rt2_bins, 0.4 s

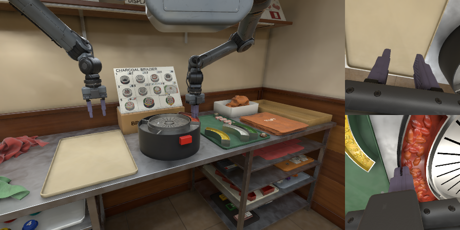R 269 -80 144, 0 0 -100, -31 95 0, 3. L 150 400 218, 0 0 -100, 31 -95 0, 44. Base. Camera -655 164 448, 95 -12 -30, -13 -99 -1

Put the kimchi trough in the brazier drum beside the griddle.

0 128 128 127 128 128 128 218 128 128 128 128 128 128 137 128 128 128
